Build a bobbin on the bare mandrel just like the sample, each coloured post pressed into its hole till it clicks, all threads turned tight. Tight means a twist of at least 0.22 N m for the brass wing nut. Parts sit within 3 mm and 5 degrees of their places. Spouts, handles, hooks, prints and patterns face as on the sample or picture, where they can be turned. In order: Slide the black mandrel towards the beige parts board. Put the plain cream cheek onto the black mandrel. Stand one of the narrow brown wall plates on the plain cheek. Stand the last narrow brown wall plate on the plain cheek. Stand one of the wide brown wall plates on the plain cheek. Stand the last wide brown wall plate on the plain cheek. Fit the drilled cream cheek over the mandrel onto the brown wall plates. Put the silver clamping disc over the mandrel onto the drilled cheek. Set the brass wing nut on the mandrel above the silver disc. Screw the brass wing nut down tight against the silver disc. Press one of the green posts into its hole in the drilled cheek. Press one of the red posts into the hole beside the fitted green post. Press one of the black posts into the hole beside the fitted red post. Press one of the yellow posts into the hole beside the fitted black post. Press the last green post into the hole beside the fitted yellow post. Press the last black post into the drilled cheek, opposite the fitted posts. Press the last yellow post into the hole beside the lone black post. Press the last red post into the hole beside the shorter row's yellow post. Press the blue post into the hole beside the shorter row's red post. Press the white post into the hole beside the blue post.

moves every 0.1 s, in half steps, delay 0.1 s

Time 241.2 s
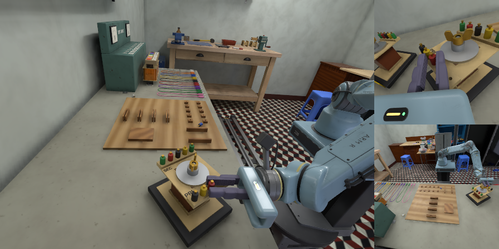C530 R517567309400499493493501600017e629521340

Re471482526
Re470482528
Re470484528
Re470486528
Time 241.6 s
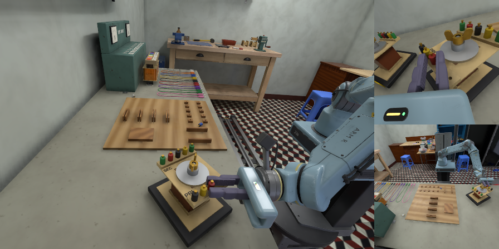C530 R517567309400499493493501600017e623517345

Re470488528
Re470490528
hold
Re489498510
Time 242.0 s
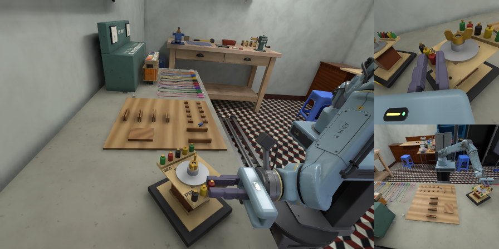C530 R517567309400499492492501600017e616514351

hold
hold
hold
hold
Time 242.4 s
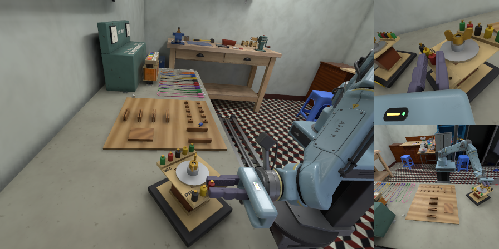C530 R517567309400499492492501600017e615514353

R500480500
R500464504501500497500
R501466519509502490500
R500484540518504480500
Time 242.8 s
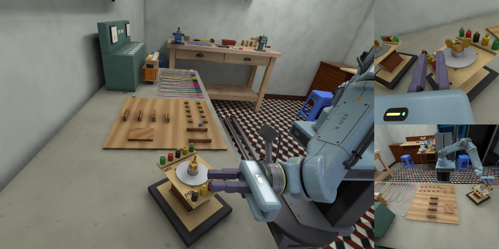C530 R517562310400501493493500600017e616511354

R499496571527504469500
R499502596532504460500
R499504613532500458500
R501504617524494461500
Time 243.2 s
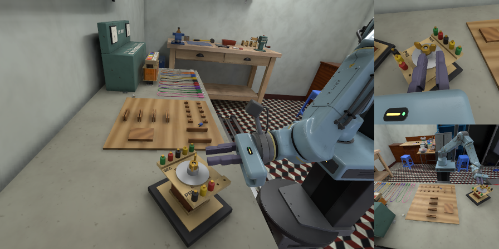C530 R517561327404526498492481598017e616498364

R502504621517488464500
R502504621512484464500
R501504619508482465500
R502504614503480469500
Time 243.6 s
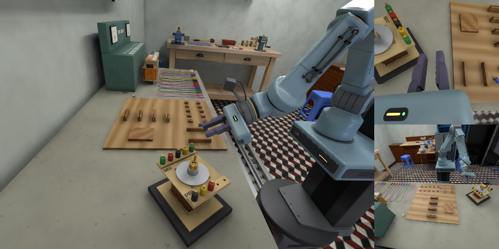C530 R517562353415552493476473593017e616483382

R502508604501480474500
R503510593498480477500
R502512580497480480500
R501514572496480484500
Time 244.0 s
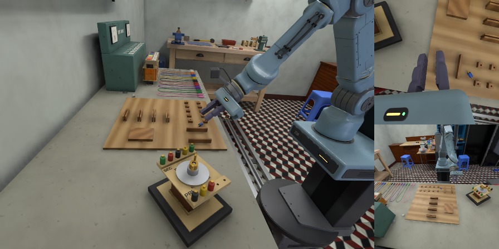C530 R518563375428567481457479588017e613477404

R500514562495482487500
R501514561495482487500
R501520561493480488500
R502530563490478489500e479530604
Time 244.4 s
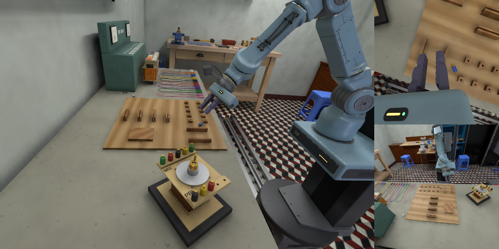C530 R519566389439573469443486581017e609477425

R502534563488476492500e480536595
R503542559486474492500e478544589
R502562552485474495500
R502568540488480496500
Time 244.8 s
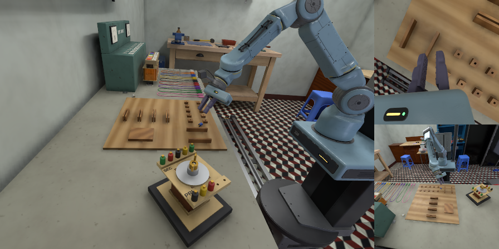C530 R519575402451573452428497569017e605485446

R499552522493488498500
R502532506
R501516502
hold
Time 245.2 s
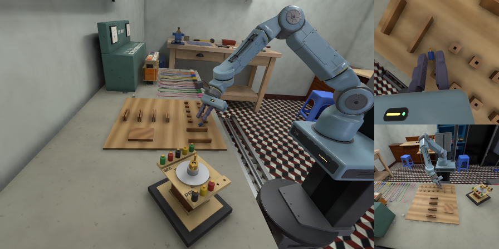C530 R519585407456571445423501564017e600496459

hold
hold
R505510496
R508522493501498502500
R506526493
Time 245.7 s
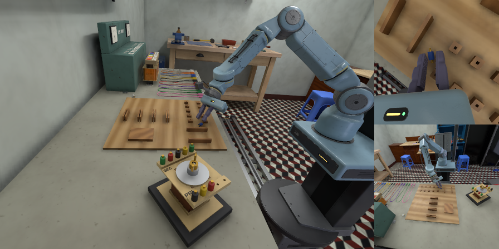C530 R520586406456571445423501564017e599497459

R502522499
R500512500
hold
R500502500
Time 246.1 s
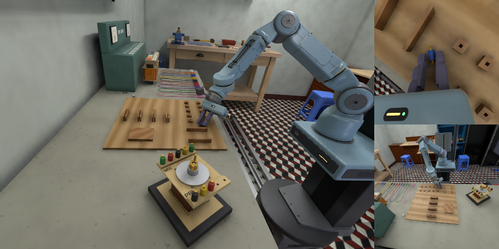C530 R521590406456571445422500563017e598500462

R500502500500500500483
hold
hold
hold
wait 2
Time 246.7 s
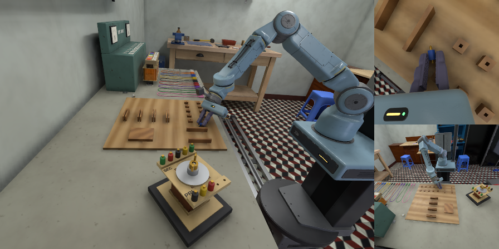C530 R521590406456571445422500563011e598500462

hold
hold
hold
hold
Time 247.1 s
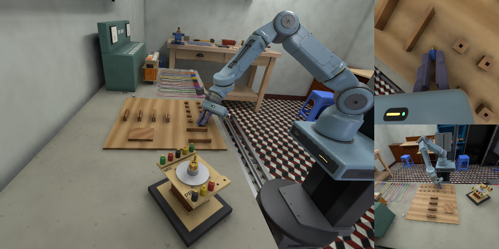C530 R521590406456571445422500563010e598500462

R500484496
R500468489506496504500
R501464468516486515500
R501472444526476524500
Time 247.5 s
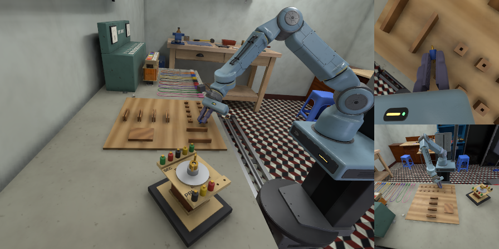C530 R521586404455571446421496561010e599497459

R501474416538464533500
R502472401549456539500
R501470399551456539500
R502470408547458536500
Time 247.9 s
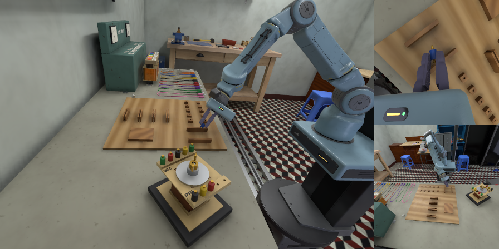C530 R521580385450574455413459529010e599490443

R502474414546460532500
R500476421542464527500
R502476425539466524500
R502480431538468522500
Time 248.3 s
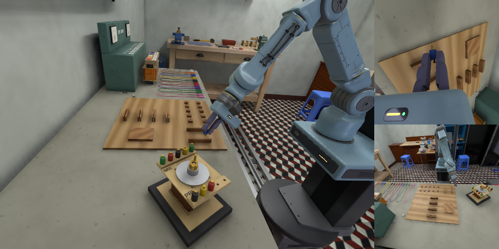C530 R521574366445575464423437486010e603483417

R501480429540468521500
R501480429539470520500
R501478429539468520500
R502478425541466519500
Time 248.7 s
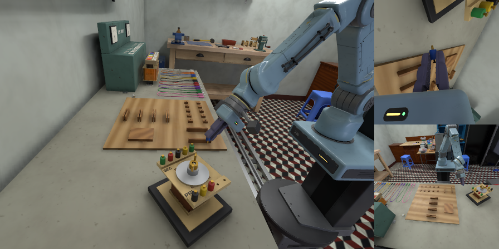C530 R521570351441576473442436450010e611482393

R503478422543466518500e547524397
R504474413550460520500e553534389
R502472403557456521500e554548386
R503470399561456520500e551562389
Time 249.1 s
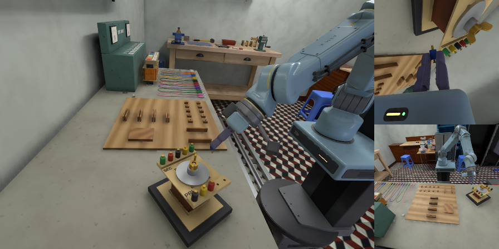C530 R522564333436575482471454416010e621487371

R503470399560456518500e545572402
R502476414552462515500e531570422
R502486437538472511500e518558446
R499504464522484507500e509542467
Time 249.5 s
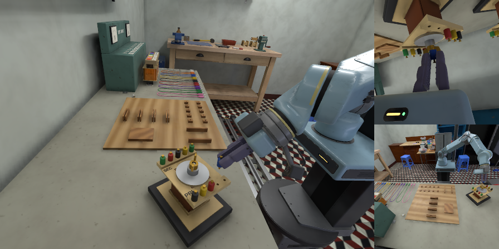C530 R523559313431572492503492400010e630502350

R498520484510494503500e504532477
R499520496503498501500e501518487
hold
hold
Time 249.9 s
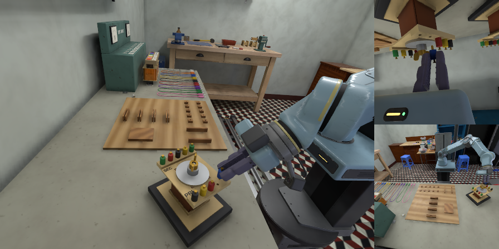C530 R523561309430571494509500400010e632509344

hold
R498512501502500499500
R498524501
R500524500
R500516500
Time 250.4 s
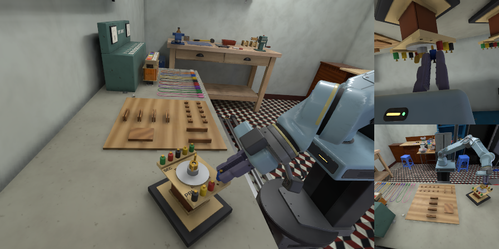C530 R522564309430571494508500400010e631510344

R500508500
R500504500
hold
hold
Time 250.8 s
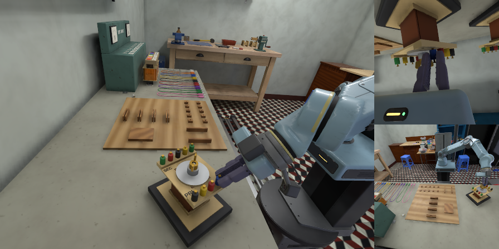C530 R522566310430571494508500400010e631511343

hold
R500504500
R500510500
R500512500
R500516500
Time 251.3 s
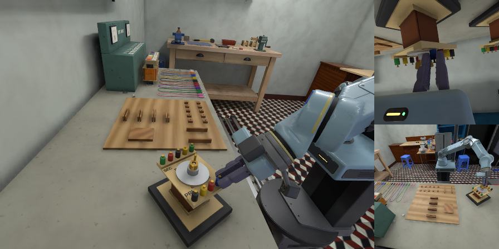C530 R522567310430571494508500400010e631511343

R500520500
R500526500
R500528500
R500534500
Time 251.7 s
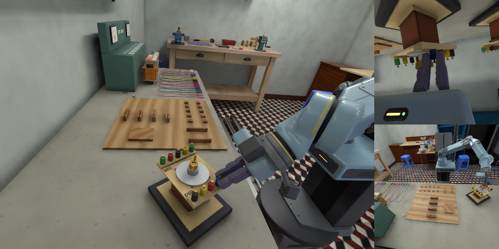C530 R522567310429570494508500400010e632512343

R500538500
R497502499501500497500
hold
hold
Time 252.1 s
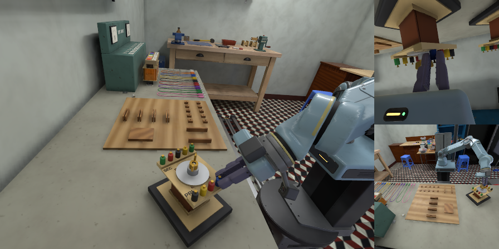C530 R522567310428569494509500400010e632512343

R500504500499500498500
hold
hold
R500504500501500497510
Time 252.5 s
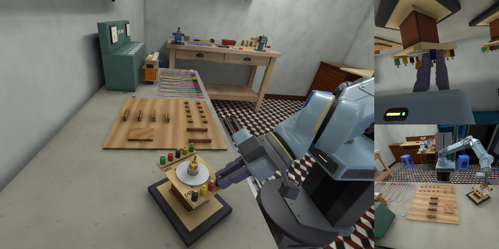C530 R522567310429570494508500400010e632511343

R500504500500500496506
hold
hold
hold
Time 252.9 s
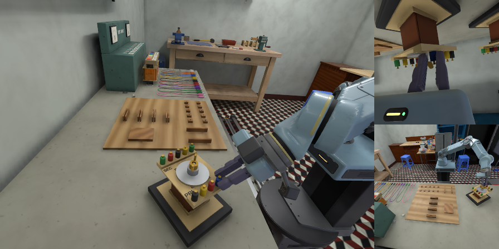C530 R523567309430571494508500400016e631511343

hold
R500476500
R500454500498504501500
R497446503489512498500
R493456505475524495500
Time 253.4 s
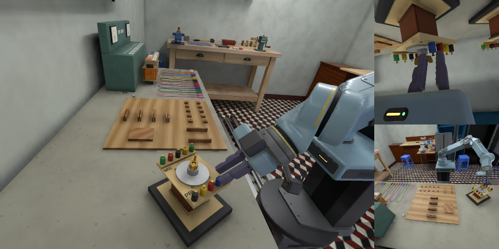C530 R522562310430571494507499400016e631509344

R488470513459538492500
R487484518445550489500
R482494521440556488500
R479496525438558487500
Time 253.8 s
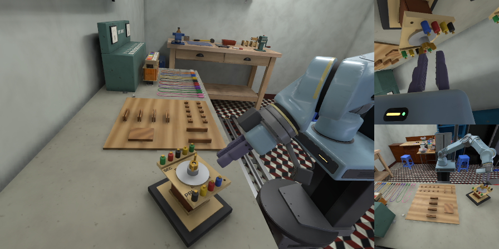C530 R520555312433574492479470407016e629507347

R479496525438558487500
R478496527438558487500
R477496530439558486500
R476496532439558486500
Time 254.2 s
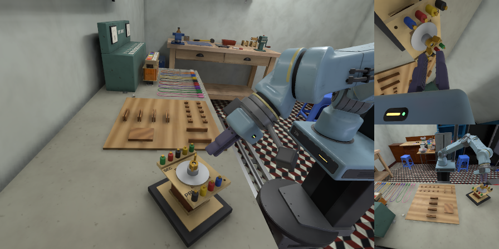C530 R516554318435575486441439448016e626506350

R474494533439558486500
R474496533441558486500
R471496536441558486500
R469496537439560486500
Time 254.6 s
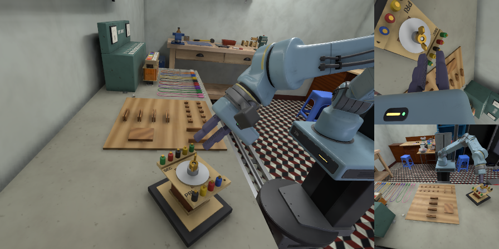C530 R510553325436574481424436509016e622505354

R470496539439558486500
R470498539439558484500
R468496542439558484500
R468498540439556484500
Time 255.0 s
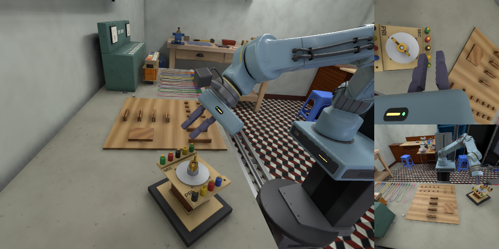C530 R503553333434572477436463567016e617504358

R466498540437556485500
R463496544437556485540
R465496543437556485540
R465498545435556486540
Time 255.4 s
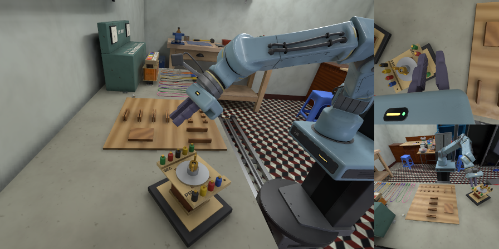C530 R496552342431567473471509595016e611504364

R465498545435554486540
R464496546435552486536
R462498546433552486500
R462500546432550485500
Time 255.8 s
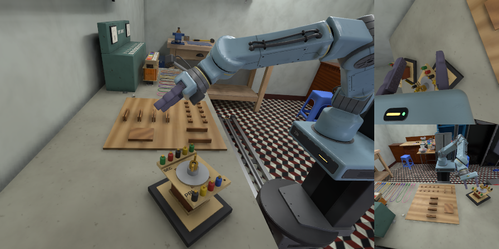C530 R488551352427561470513556582064e605504370

R464498546433548486500
R464498546431548487500
R464500546431546487500
R464500546429546486500
